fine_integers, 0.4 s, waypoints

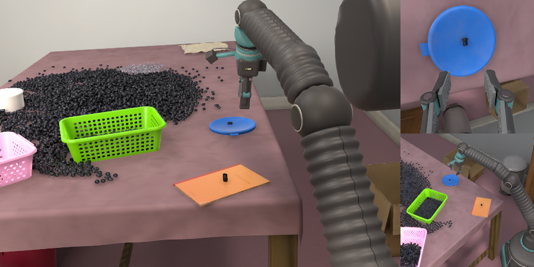R 627 -352 87, 26 -15 -95, 65 -70 29, 45. Camera -177 614 465, 67 -66 -35, -72 -69 -6
62651,-35182,8746,26803,10785,2780,4500

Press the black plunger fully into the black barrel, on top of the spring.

62912,-35024,8589,26978,10775,3179,3001
